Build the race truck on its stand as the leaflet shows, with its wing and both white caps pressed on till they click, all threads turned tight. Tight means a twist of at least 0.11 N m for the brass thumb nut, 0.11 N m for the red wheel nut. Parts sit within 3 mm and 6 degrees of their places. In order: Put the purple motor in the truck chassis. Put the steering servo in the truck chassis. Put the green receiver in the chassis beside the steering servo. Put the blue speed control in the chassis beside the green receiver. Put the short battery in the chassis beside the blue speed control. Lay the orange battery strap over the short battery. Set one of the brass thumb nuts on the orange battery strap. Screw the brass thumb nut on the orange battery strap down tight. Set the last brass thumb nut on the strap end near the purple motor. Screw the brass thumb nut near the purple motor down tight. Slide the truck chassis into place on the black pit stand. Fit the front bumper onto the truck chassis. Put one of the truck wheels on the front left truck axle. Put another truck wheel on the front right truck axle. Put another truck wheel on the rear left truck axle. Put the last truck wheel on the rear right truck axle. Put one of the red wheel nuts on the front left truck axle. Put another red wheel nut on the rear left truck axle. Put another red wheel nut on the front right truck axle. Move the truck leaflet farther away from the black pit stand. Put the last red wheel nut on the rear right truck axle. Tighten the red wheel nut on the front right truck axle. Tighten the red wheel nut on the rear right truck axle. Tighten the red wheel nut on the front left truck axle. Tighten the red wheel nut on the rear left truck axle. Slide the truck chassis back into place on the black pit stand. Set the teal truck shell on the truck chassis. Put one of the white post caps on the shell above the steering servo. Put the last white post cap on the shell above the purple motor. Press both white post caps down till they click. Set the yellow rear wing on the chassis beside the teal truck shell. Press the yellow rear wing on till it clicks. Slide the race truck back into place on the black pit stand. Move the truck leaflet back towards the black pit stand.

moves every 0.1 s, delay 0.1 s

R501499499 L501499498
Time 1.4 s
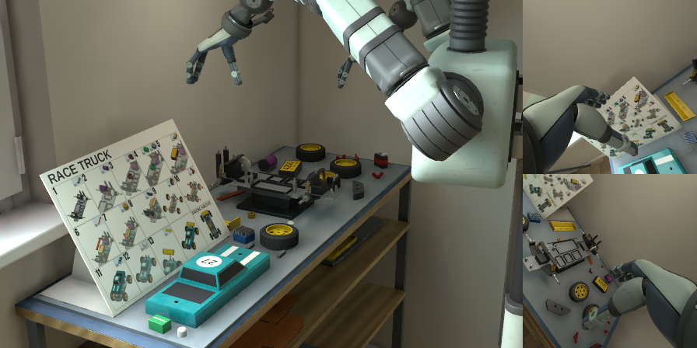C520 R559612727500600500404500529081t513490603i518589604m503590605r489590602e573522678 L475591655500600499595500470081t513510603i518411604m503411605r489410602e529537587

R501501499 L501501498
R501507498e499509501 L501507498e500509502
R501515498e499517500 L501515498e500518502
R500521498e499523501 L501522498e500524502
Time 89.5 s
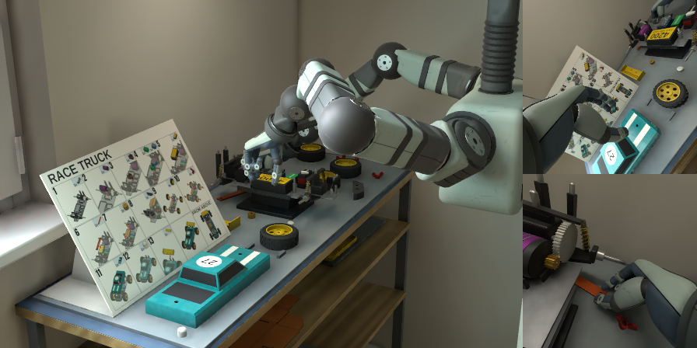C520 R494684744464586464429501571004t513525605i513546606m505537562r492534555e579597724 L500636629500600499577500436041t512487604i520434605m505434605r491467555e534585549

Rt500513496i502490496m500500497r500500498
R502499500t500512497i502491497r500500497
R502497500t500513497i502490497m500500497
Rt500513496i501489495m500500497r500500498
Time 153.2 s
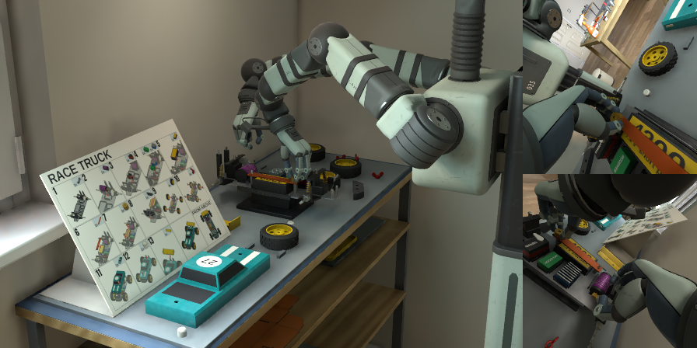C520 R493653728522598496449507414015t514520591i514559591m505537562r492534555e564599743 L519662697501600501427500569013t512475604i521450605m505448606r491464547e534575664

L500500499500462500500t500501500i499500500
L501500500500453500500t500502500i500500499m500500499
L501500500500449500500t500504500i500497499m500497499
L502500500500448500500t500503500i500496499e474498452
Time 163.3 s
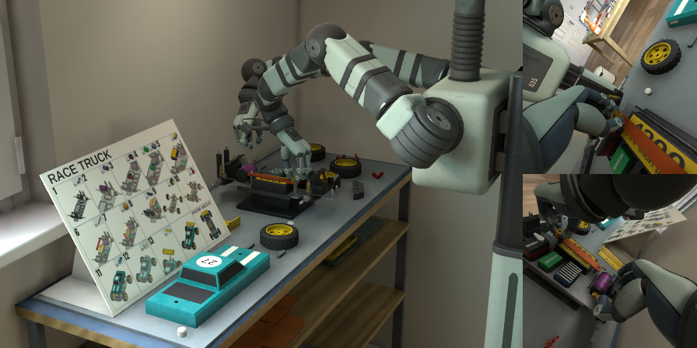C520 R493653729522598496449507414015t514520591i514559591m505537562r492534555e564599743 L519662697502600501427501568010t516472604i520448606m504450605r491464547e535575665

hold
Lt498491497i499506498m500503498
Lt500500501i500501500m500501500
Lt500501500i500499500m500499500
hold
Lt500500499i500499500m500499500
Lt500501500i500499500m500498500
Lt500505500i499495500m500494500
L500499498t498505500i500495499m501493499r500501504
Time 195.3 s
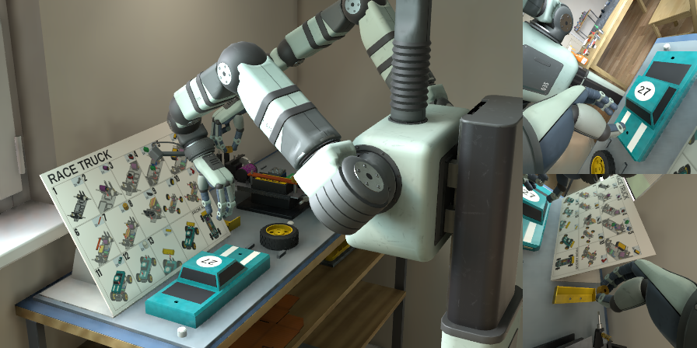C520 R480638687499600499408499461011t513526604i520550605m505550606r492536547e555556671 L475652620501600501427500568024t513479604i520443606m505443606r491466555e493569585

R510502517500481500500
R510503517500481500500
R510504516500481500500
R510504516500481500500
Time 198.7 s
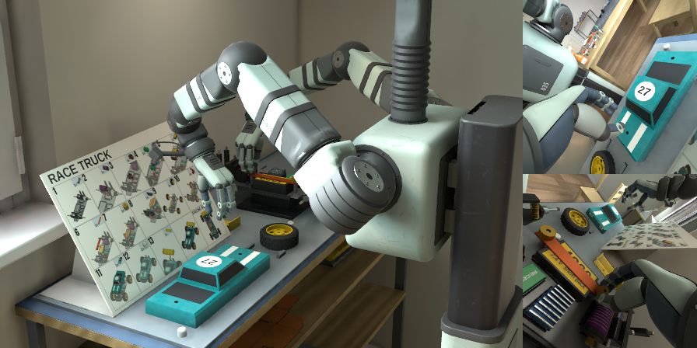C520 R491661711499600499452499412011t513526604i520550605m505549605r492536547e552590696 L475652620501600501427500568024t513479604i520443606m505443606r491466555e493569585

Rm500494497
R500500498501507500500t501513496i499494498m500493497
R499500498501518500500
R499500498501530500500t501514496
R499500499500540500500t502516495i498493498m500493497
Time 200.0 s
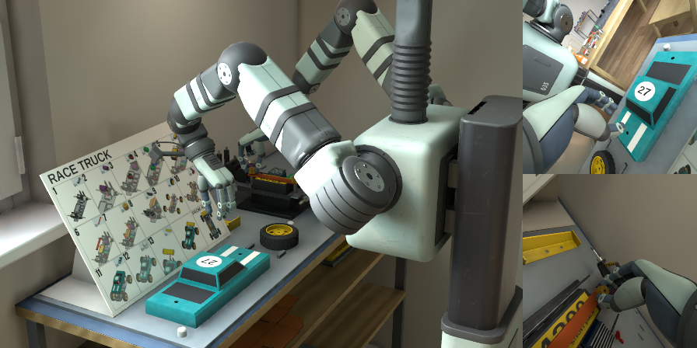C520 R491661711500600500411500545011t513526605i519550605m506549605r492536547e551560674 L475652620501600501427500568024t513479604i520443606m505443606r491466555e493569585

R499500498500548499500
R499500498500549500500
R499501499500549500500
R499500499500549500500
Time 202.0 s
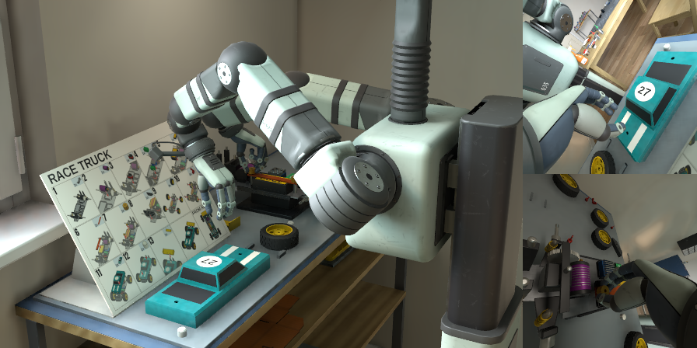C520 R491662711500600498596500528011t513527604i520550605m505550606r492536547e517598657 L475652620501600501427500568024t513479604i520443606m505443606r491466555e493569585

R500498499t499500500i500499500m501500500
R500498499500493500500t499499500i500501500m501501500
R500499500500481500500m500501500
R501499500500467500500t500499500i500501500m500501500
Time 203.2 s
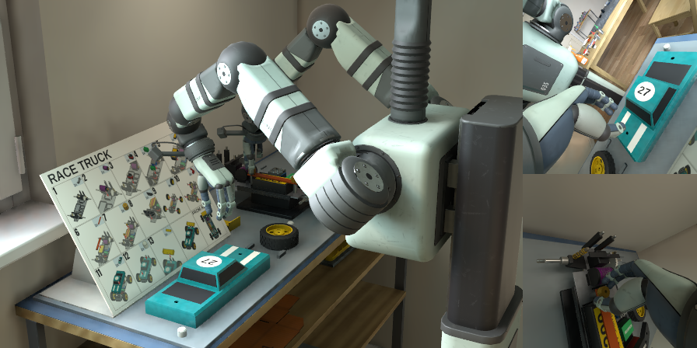C520 R491661711501600499473502596024t513521605i520557605m506558605r492534554e538561659 L475652620501600501427500568024t513479604i520443606m505443606r491466555e493569585

R501499499500446501500r500500501
R500499500501447501500
R500499500501447500500
R500499499501447500500
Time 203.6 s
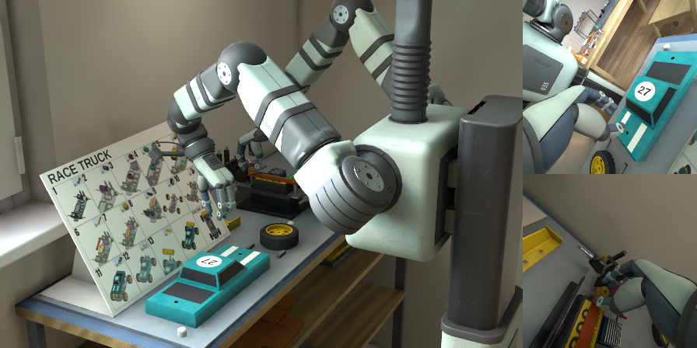C520 R491661711501600500414501551023t513521604i520557605m506558605r492534555e551559673 L475652620501600501427500568024t513479604i520443606m505443606r491466555e493569585

R500499499500447500500
R500499499500447501500
R501499499500446501500
R501499498500446500500
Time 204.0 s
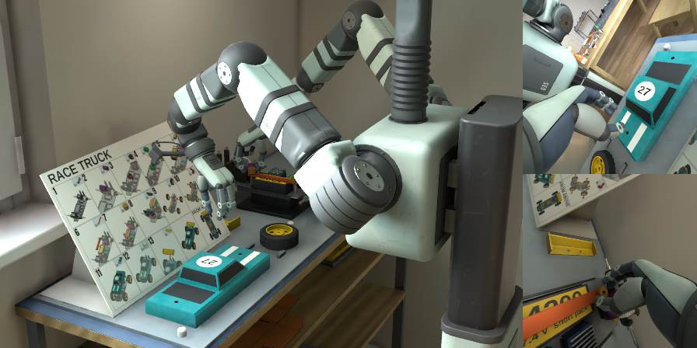C520 R491661711499600500403499477024t513521604i520557605m506558605r492534555e556568685 L475652620501600501427500568024t513479604i520443606m505443606r491466555e493569585

R500499498500446500500
R500499497500447500500
R501500497500447500500
R502500499501452500500
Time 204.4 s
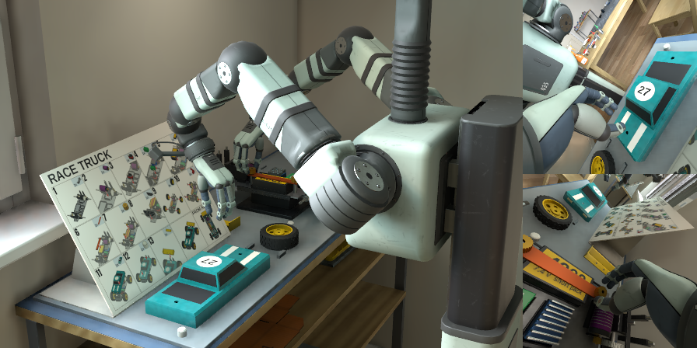C520 R490661711499600500447499415024t513520605i520557605m506558605r492534555e552587695 L475652620501600501427500568024t513479604i520443606m505443606r491466555e493569585

R503499501501461500500
R503499500500474500500
R503500498500487500500
R502501497
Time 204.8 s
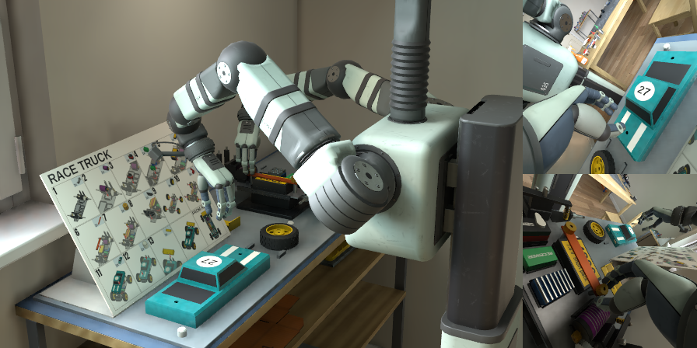C520 R491661712498600500484499401024t513521605i520557605m506558605r492534555e549602697 L475652620501600501427500568024t513479604i520443606m505443606r491466555e493569585

R501500497
hold
hold
Rt500504500i500496500m500496500
Rt500505500i500495500m500495500
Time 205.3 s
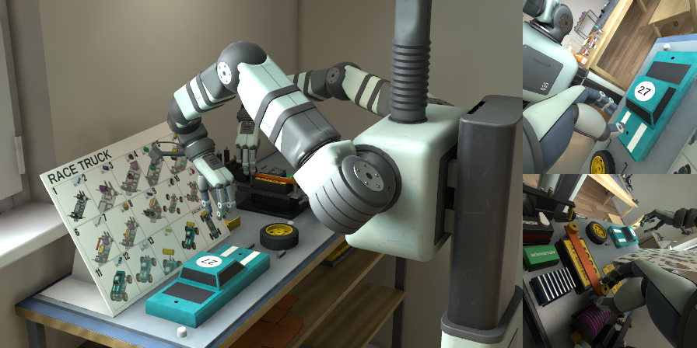C520 R491662712498600500485500401022t513522604i520556605m506557605r492534555e548602697 L475652620501600501427500568024t513479604i520443606m505443606r491466555e493569585

Rt500505500i500494500m500495500
Rt500504500i500494500m500495500
Rt499500500i500500499m500495500
Rm500495500
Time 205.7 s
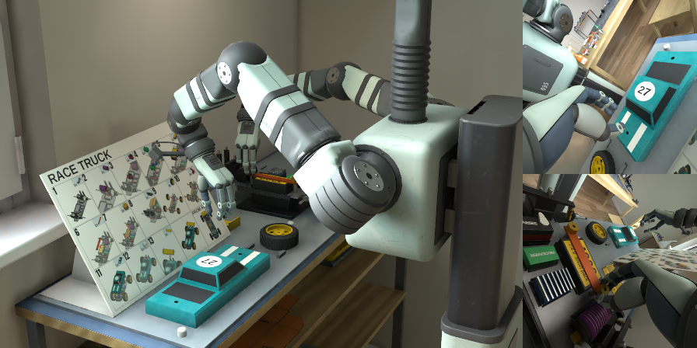C520 R491661711498600500485500401014t513525605i521552606m506551606r492534555e548602697 L475652620501600501427500568024t513479604i520443606m505443606r491466555e493569585

Rt500504499i499495499m499499499
Rt501510497i499492499m499498498r500500499
Rt501511497i499492499m499497498r500500497
Rt501512497i498492498m500496498
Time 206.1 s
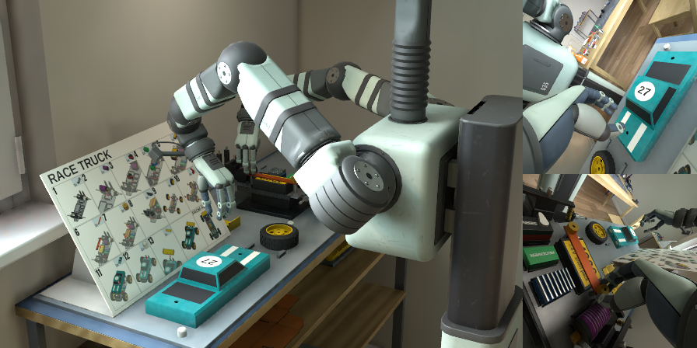C520 R491661712498600500485500401011t513527604i521551606m505550605r492534554e548602697 L475652620501600501427500568024t513479604i520443606m505443606r491466555e493569585

R501499498500507500500r500500498
R501499498500519500500t501512496i498491497m500496498r500500498
R500500497500531500500t501513496r500500498
R499499496500541500500r500500498e505452490
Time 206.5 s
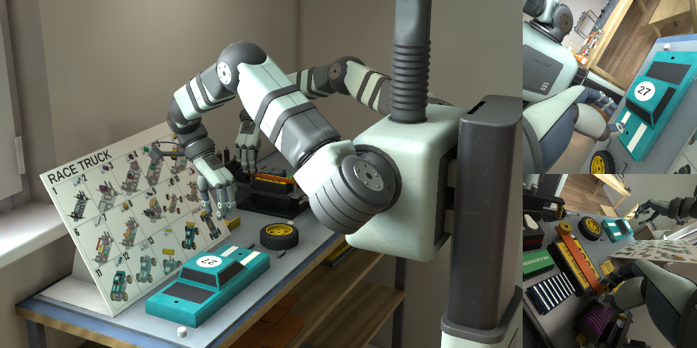C520 R491662711499600500461500408011t512527604i520551606m505549604r492534551e550595697 L475652620501600501427500568024t513479604i520443606m505443606r491466555e493569585

R499499497499548500500t502514495m500496498r500500498e506445481
R500499498500551500500t503516494r500500498
R500499499501552500500t504517494i498492497m500496498r500501498
R500499499501553500500
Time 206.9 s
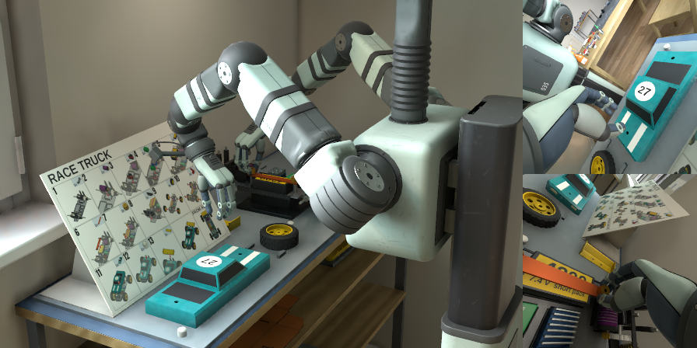C520 R491662711499600500415499447010t511527604i520550606m505549604r492534549e552578690 L475652620501600501427500568024t513479604i520443606m505443606r491466555e493569585

R499499498501552500500m500495498
R499499498500552500500i498491497r500501499
R499499498500551500500
R499500498500552500500
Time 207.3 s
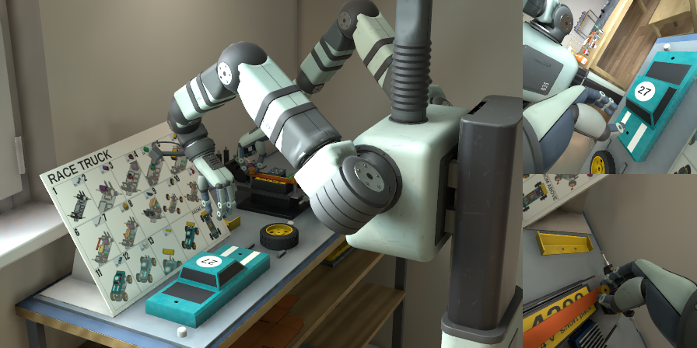C520 R491662711500600500402500520011t512527604i520551606m505549604r492536547e553563679 L475652620501600501427500568024t513479604i520443606m505443606r491466555e493569585

R499500498500552499500
R499499499500551499500
R499499499500551500500
R499500499501552500500
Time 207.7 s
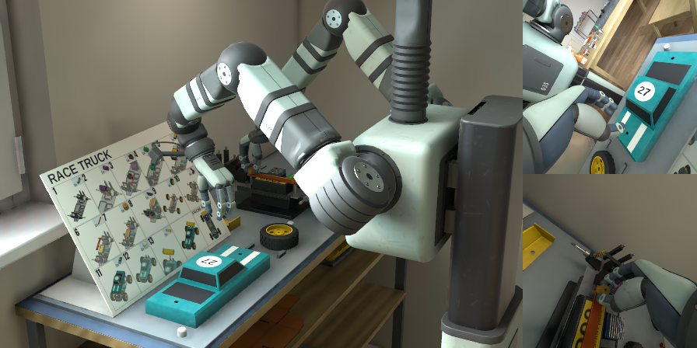C520 R491662711501600499448502585011t512527604i520551606m505549604r492536547e541560661 L475652620501600501427500568024t513479604i520443606m505443606r491466555e493569585

R499499499501553500500
R499499499500553500500
R499500500500552500500
R500500499500553500500
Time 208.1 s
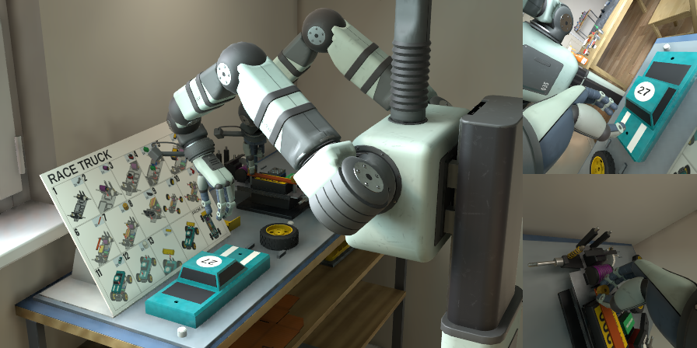C520 R491662711501600499511501599011t512527604i520550606m505549605r492536547e533565655 L475652620501600501427500568024t513479604i520443606m505443606r491466555e493569585

R500499499500554500500
R500499500499553500500
R501500500499549501500
R500500499500540501500t506517495
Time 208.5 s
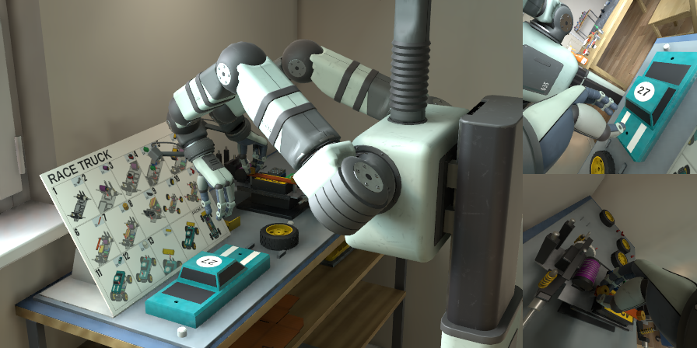C520 R491662712501600499581500559011t511526604i520550606m505549605r492536547e520586655 L475652620501600501427500568024t513479604i520443606m505443606r491466555e493569585

R500499499500528501500
R500499499499514500500
R500500499
hold
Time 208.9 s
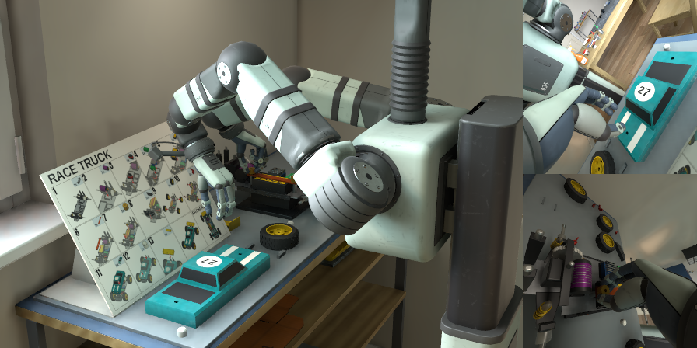C520 R491662711501600499593500536011t511527604i520550606m505550605r492536547e518596656 L475652620501600501427500568024t513479604i520443606m505443606r491466555e493569585

hold
R501498500t503509498i499495499m500497499
R501496500499497501500t500501500i500499500m500499500
R501496500499487501500t500499500i500500499m500501500
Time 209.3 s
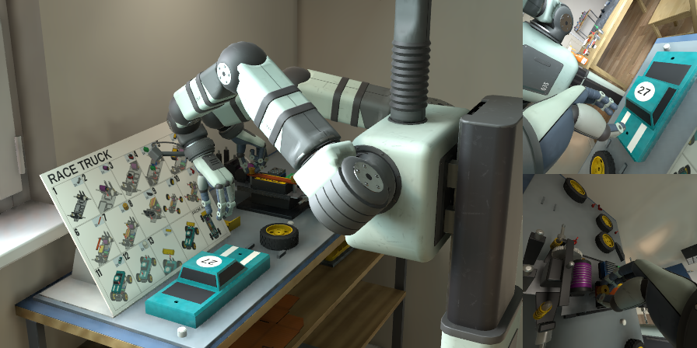C520 R491662711501600499593500537012t511526605i520551606m505550605r492536547e518595656 L475652620501600501427500568024t513479604i520443606m505443606r491466555e493569585

R501497500499475501500i500500499
R501498500499461500500t500500499i500501500m500501500
R501499499499453500500t500500499i500502500m500501499e521453499
R500500498499448500500t500497499i500505500m500504499
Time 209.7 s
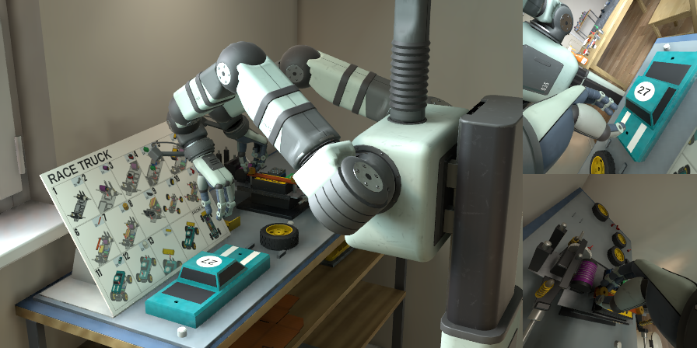C520 R491661712501600498571501571016t512523605i520551606m505552605r492536547e521584656 L475652620501600501427500568024t513479604i520443606m505443606r491466555e493569585

R500500497499448501500t500496500i500506500m500505500r500499504
R500500498500447501500
R500500499500448501500t501500500r500499505
R500500499500449500500r500499504
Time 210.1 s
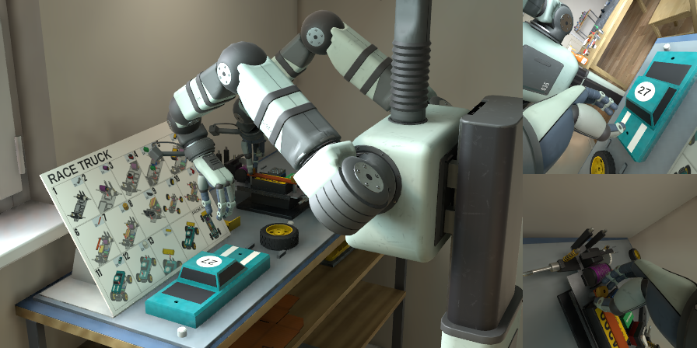C520 R491661711501600498495502600025t512520604i520557606m505557605r492535551e535564657 L475652620501600501427500568024t513479604i520443606m505443606r491466555e493569585

R500499499500448500500r500499504
R501499499500448501500
R501499499500449501500
R501499500500448500500
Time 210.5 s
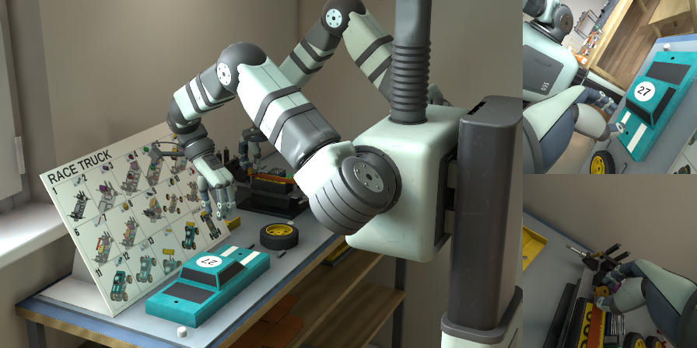C520 R491661711501600499435501576024t513521604i520558606m505557605r492534555e543559663 L475652620501600501427500568024t513479604i520443606m505443606r491466555e493569585

R500499500500448500500
R500499499500447501500
R500499498500447501500
R501499498501447501500
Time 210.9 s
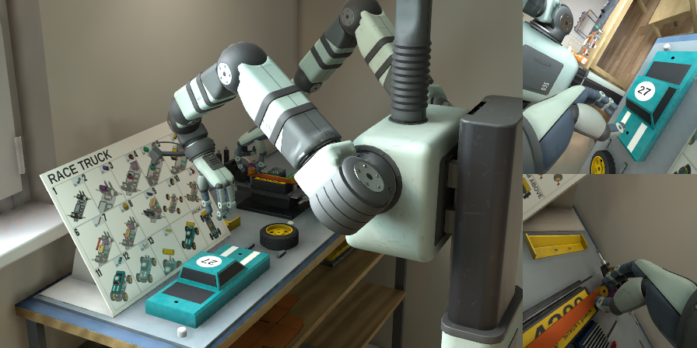C520 R491661711500600500400500503023t513521604i520558606m505557605r492534555e555564681 L475652620501600501427500568024t513479604i520443606m505443606r491466555e493569585

R501499498501448500500
R500499498500448500500
R500499498500448500500
R501500498500447500500
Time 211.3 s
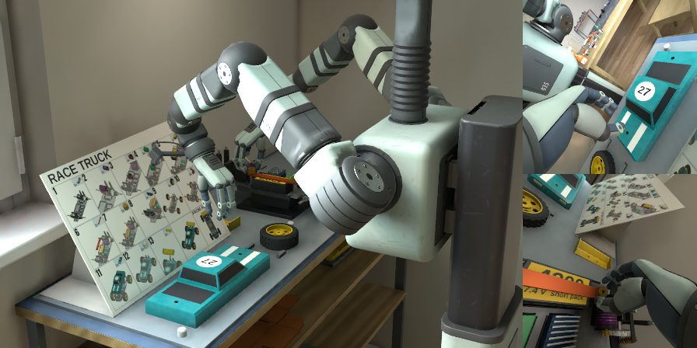C520 R490661711499600501425500434023t513521604i520558606m505557605r492534555e553578691 L475652620501600501427500568024t513479604i520443606m505443606r491466555e493569585

R501500498500448500500
R502499500500456500500
R503499501500468500500
R503499499500482500500
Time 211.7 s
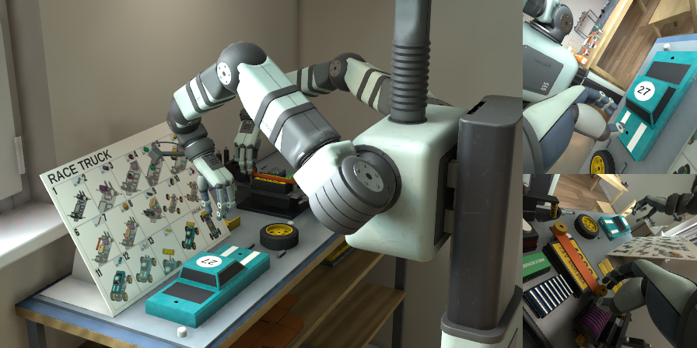C520 R491661712498600500478500402024t513521604i520558606m505557605r492534555e549600697 L475652620501600501427500568024t513479604i520443606m505443606r491466555e493569585

R502500497500493500500
hold
R501500497
hold
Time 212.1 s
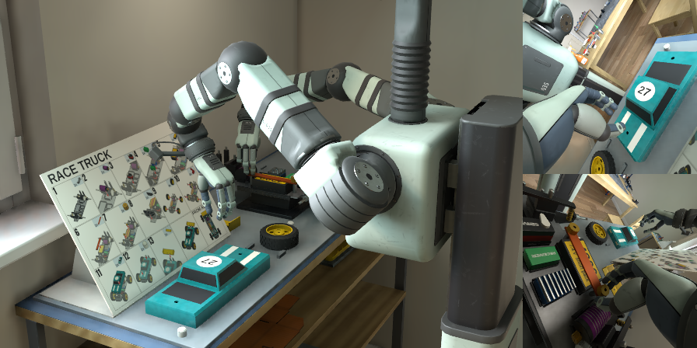C520 R491662712498600500485499401024t513521604i520558606m505557605r492534555e549603697 L475652620501600501427500568024t513479604i520443606m505443606r491466555e493569585

hold
Rt500501500i500497500m500499500
Rt500504500i500494500m500495500
Rt500504500i500494500
Rt500504500i500494500m500495500
Rt500504500i500497500m500495500
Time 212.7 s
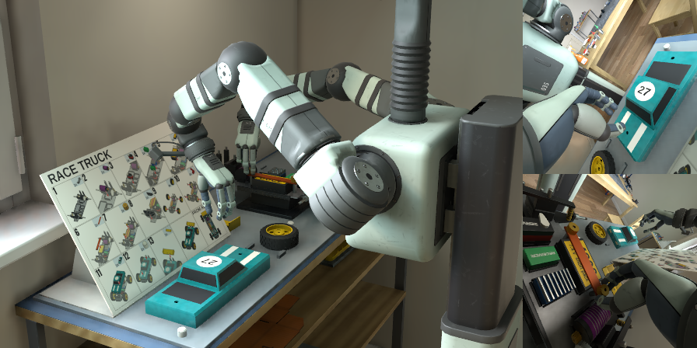C520 R491661712498600500484499401016t513524604i520553606m505553605r492534555e548602697 L475652620501600501427500568024t513479604i520443606m505443606r491466555e493569585

Rt500501500i500499499m500499500
Rt500505499i499495499m500498499
Rt501510497i499493498m500496498r500500498
R501499498501502500500m500495498
R501499498501513500500t501511497i499492498m500494498r500500497
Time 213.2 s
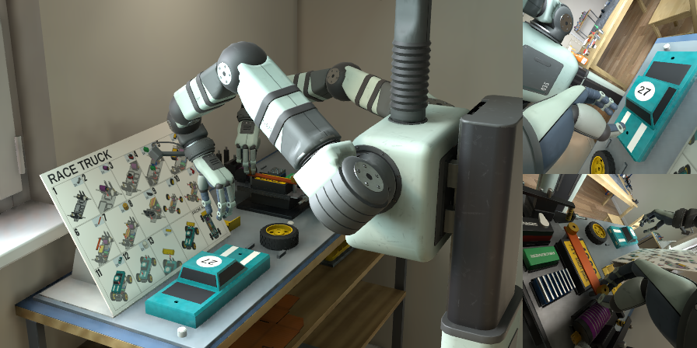C520 R491661712498600500483500401012t513527604i520551606m505551605r492534554e549602697 L475652620501600501427500568024t513479604i520443606m505443606r491466555e493569585

R501499497500525500500i498492497
R500499497500536500500i498492497r500500498e506459493
R500499497500543500500t502512496r500500498
R500499498500549500500t502511497i499494498r500500498
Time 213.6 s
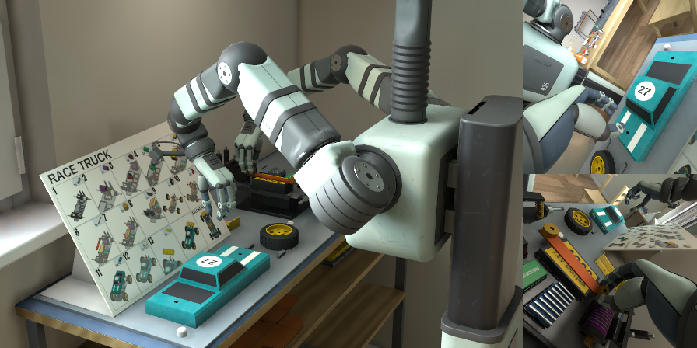C520 R491661711499600501441500419011t512526604i520549605m506549605r492534551e551586693 L476652620501600501427500568024t513479604i520443606m505443606r491466555e493569585

R500499498500551500500t503513496r500500498
R500499498500552500500t503515495i498493498m499495497r500500498
R500499498500552500500t504516495i498492498m499494497r500501498
R500499498500552500500
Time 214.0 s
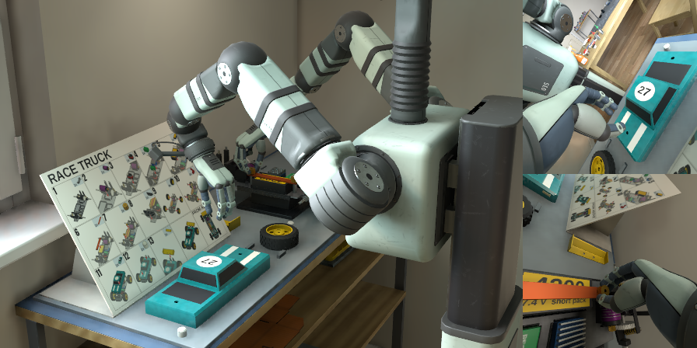C520 R491662711500600500402500481011t512526604i520549606m505550605r492534548e552568682 L475652620501600501427500568024t513479604i520443606m505443606r491466555e493569585

R500500498500551500500
R500500498501552500500i498491496r499501499
R500500498500551499500
R500500498500551499500
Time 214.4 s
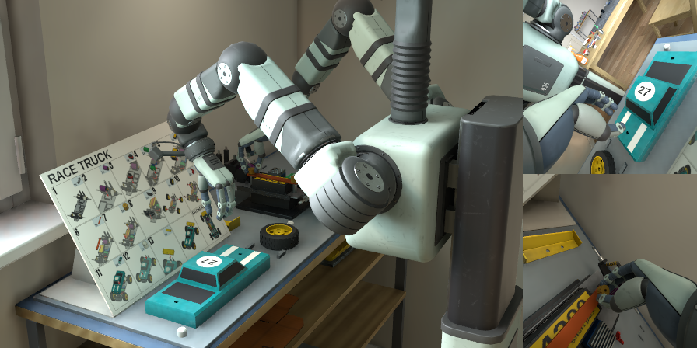C520 R491662711501600500415501552010t512527604i521549606m505550605r491535547e547560669 L475652620501600501427500568024t513479604i520443606m505443606r491466555e493569585

R500500499500552500500
R500500499500552500500
R500499499500553500500
R500499499500553500500
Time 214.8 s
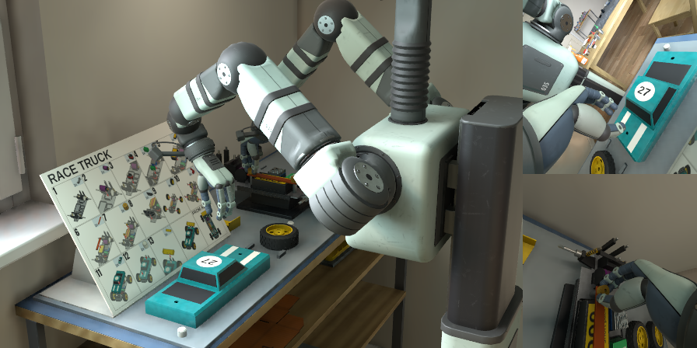C520 R491662711502600498473502596010t512527604i521549605m505550605r491536547e536562656 L475652620501600501427500568024t513479604i520443606m505443606r491466555e493569585

R500499499501552500500
R501499500500553500500
R501499500500553500500
R501499500500553500500
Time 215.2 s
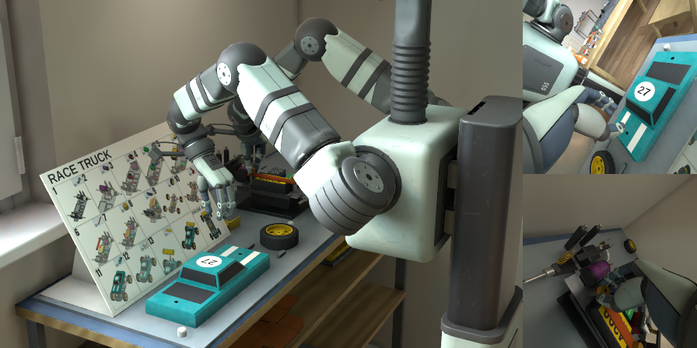C520 R491662711501600498546502589010t512527604i520549605m505549605r491536547e526573654 L475652620501600501427500568024t513479604i520443606m505443606r491466555e493569585

R501499500500551500500
R501499500500545500500
R501499499500537500500
R501499499500522500500
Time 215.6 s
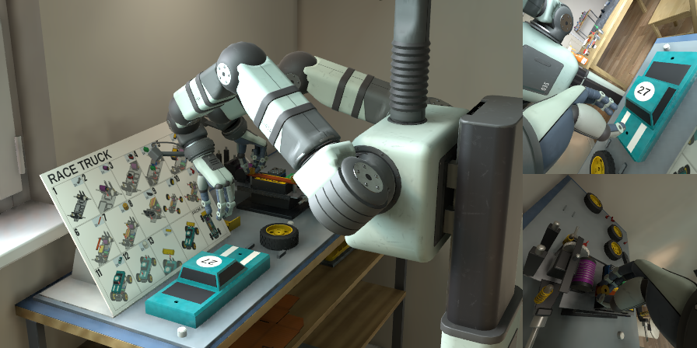C520 R491662711500600498590501543010t512527604i521549605m505550605r491536547e519592656 L475652620501600501427500568024t513479604i520443606m505443606r491466555e493569585

R501499499500508500500
hold
Rt505513496i498492498m500495498r500501500
hold
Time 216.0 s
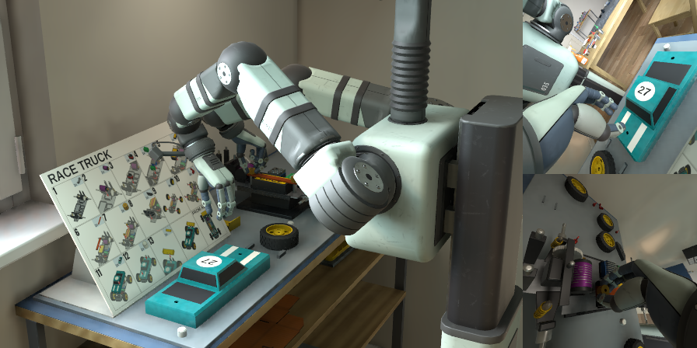C520 R491662711500600497593501536010t512527604i521550606m505550605r491536547e518595656 L475652620501600501427500568024t513479604i520443606m505443606r491466555e493569585

Ri498491497
R501499500t502508498i499494498m500497499
R501497500501500500500t500501500i500499500m500499500
R502496500501496500500t499500500i500501500m500501500
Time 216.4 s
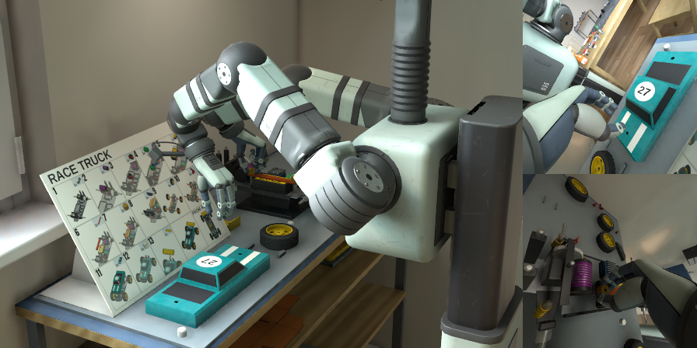C520 R491662711500600498593500536012t512526604i521550606m505550605r491537547e518595656 L475652620501600501427500568024t513479604i520443606m505443606r491466555e493569585

R502497500501484500500t500499500
R502498501500471500500i500501499m500501499
R502498500500459500500t500499500i500502500
R501498499500451500500t500497500i500505500m500504500
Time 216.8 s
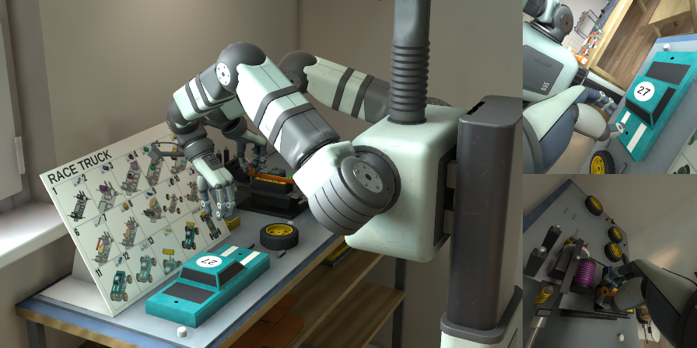C520 R491662712501600498574500568016t513523605i521552606m505552605r491537547e522582655 L475652620501600501427500568024t513479604i520443606m505443606r491466555e493569585

R501499498500448501500t500496499i499507500m500505500r500498503
R501499498500448501500t500496499i499505499r501498505e523464498
R500500499500448501500t500499500r501498506
R500499499501448500500t500501500m501501500r500499505
